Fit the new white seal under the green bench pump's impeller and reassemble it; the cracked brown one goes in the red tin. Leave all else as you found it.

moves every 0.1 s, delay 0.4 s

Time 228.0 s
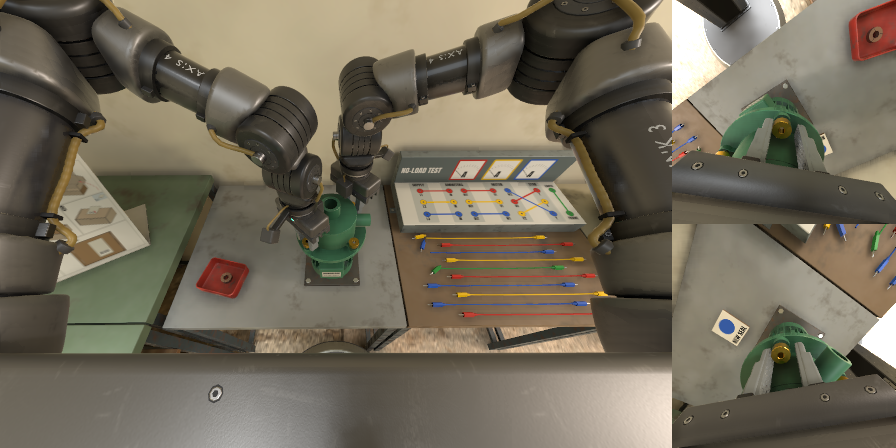C555 R510614346500600501571500430031e563519330 L480614319500600500429500571031e427515328 E500555

R492500486 L507500513
R502500489 L497500510
R512500500e512496499 L487500500
R514500510 L486500490
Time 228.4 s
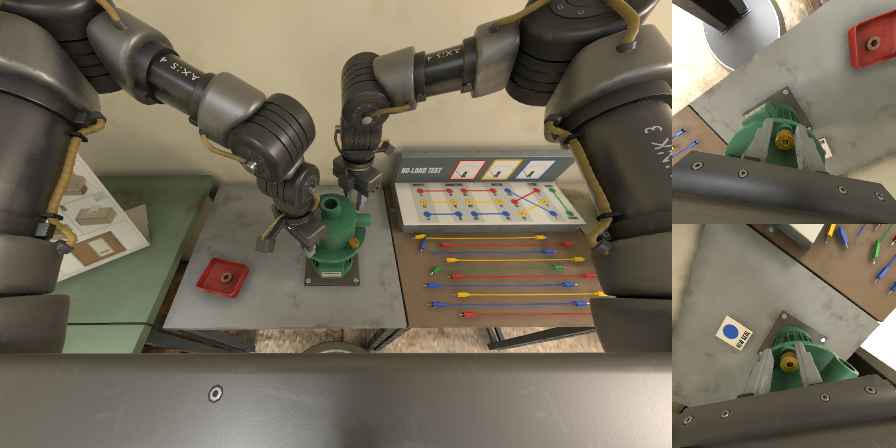C555 R510614349501600500571499430031e562520330 L480614316499600501429499570031e429515328 E500555

R508499513 L492500488
R497500510 L503500490
R487500500 L513499500e515496499
R486500490 L514499510
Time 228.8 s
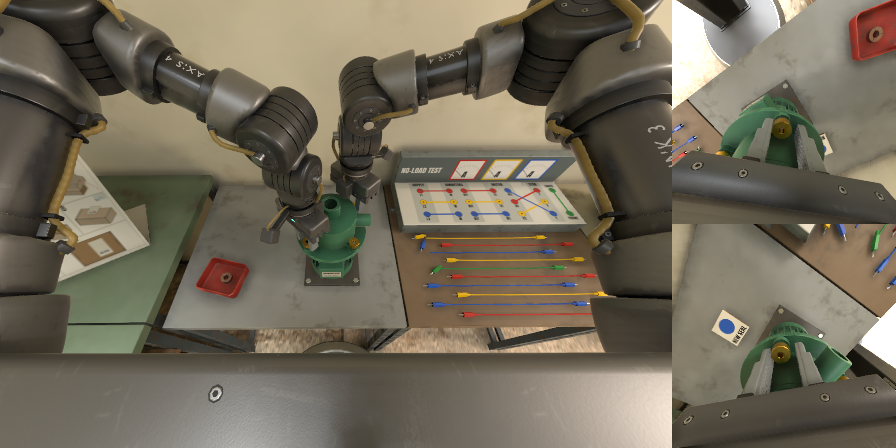C555 R510614346500600501571501430031e564519330 L480614318501600500429500571031e426516328 E500555

R492500486 L507499513
R503500489 L497500510
R513500500 L488500500
R514500510 L485500490
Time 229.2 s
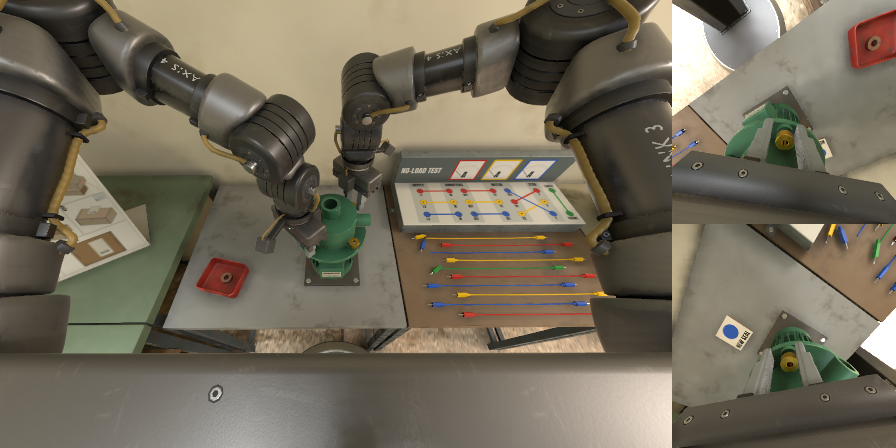C555 R509614348501600500571499430031e561519330 L481614317499600501429499570031e430515328 E500555

R508500513 L492500487
R496500510 L503500490
R487500500 L513500500
R487500490 L514500510
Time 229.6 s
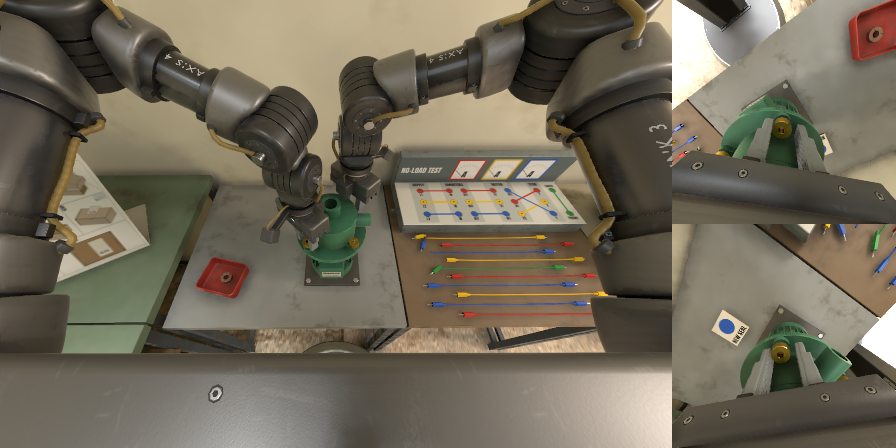C555 R509614346500600501571501430031e563519330 L481614319500600500429500571031e427515328 E500555

R492500487 L507500513
R503500490 L497500510
R512500500 L488500500
R514499510 L486500490
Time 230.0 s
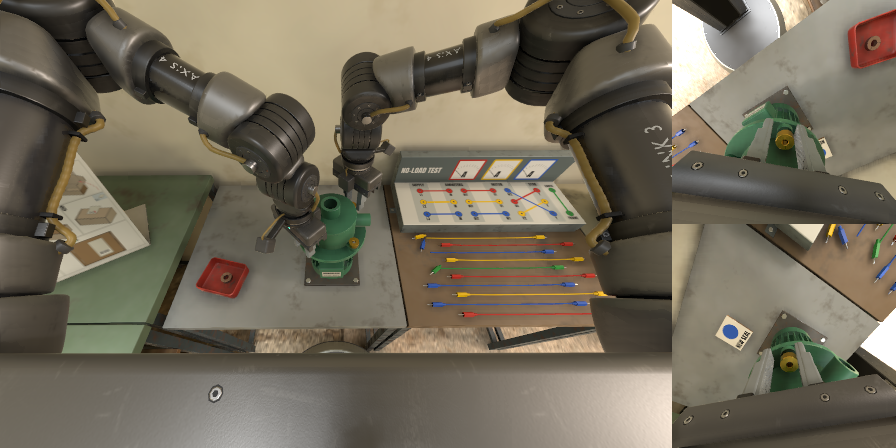C555 R510614349501600500571499430031e562520330 L480614316499600501429499570031e429515328 E500555

R508500513 L492500488
R497500510 L502500490e508496499
R487500500 L513500499e514497500
R486500489 L514500510e511500501
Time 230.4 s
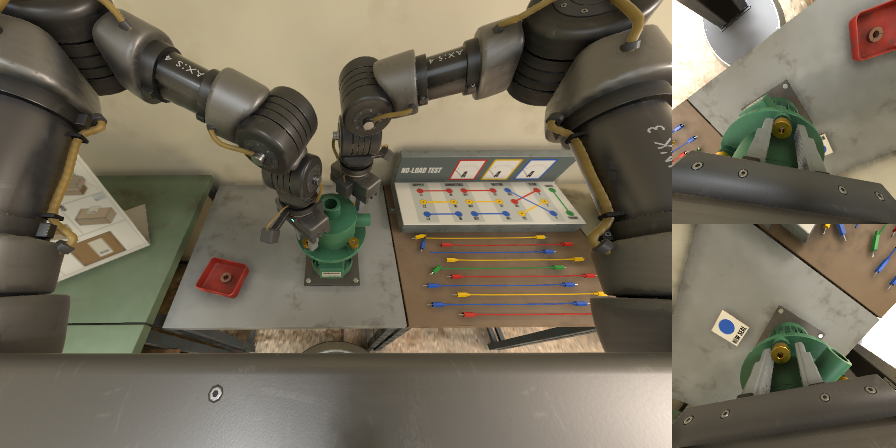C555 R509614346500600501571501430031e563520330 L480614319500600500429500571031e427516328 E500555

R491500486 L508499513e501501501
R503499490 L497499510e492501500
R513499500 L487500500e487499499
R514500510 L486500490
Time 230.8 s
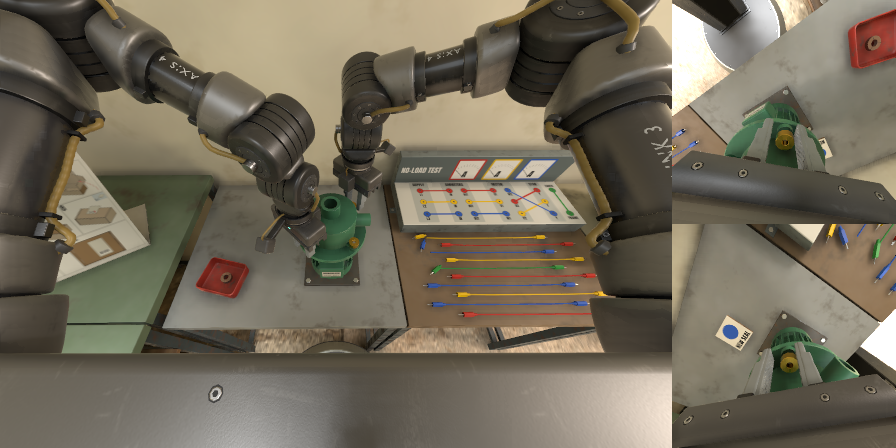C555 R509614348501600500571499430031e561520330 L481614317499600501429499570031e430515328 E500555

R508500513 L492500487
R497500510e491497499 L502500490
R487500500e486497499 L512500500
R486500490 L514500510
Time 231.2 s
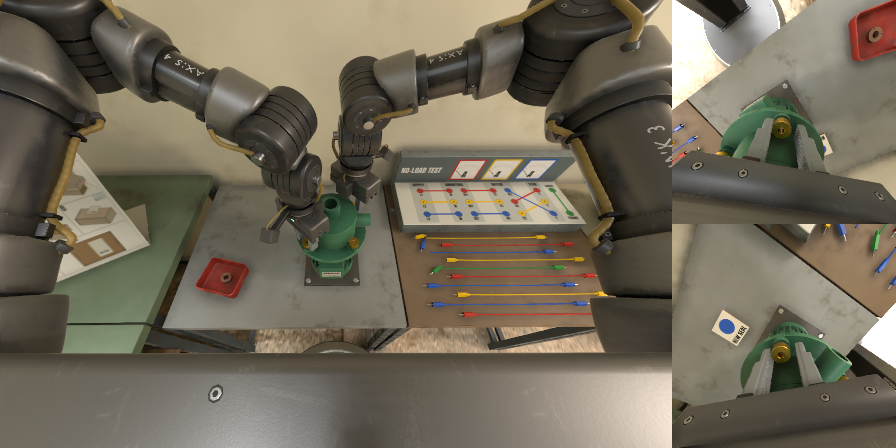C555 R509614346500600501571500430031e564520330 L480614319500600500429500571031e427515328 E500555

R492500486 L508500513
R503500489 L497500510
R513500500 L487500500
R514499510 L485500490
